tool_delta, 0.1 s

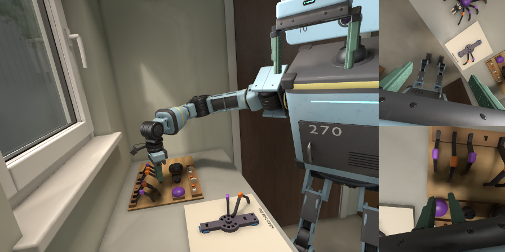R -177 418 757, -2 100 -2, -41 1 91, 25. L 233 18 406, 0 100 0, -74 0 68, 110. Base. Camera 1290, -3 27 96, 99 12 0

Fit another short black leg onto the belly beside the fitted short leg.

R536544501498499522500 L500500500
